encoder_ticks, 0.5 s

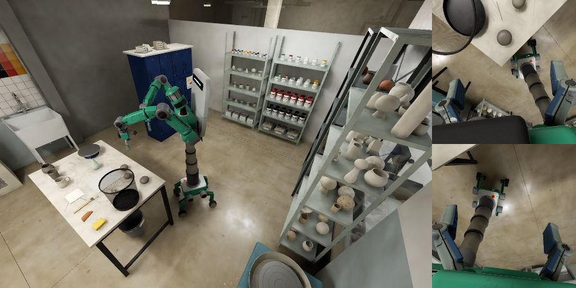R joints 158 10 38 116 -26 -55 50, 381 -127 422, 0 0 -100, 0 -100 0, 116. L joints 148 0 14 79 -8 -70 15, 559 191 476, 0 0 -100, 0 -100 0, 116. Torso joints 483. Base. Camera 294 1493 1397, -29 -73 -62, -94 35 3
3848,2159,2484,3366,1754,1422,2614,116,3735,2049,2212,2948,1959,1250,2218,116,483,0,0,2048

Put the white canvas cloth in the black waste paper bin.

3847,2173,2473,3372,1747,1424,2605,116,3729,2036,2216,2934,1962,1243,2226,116,483,39,-24,2064
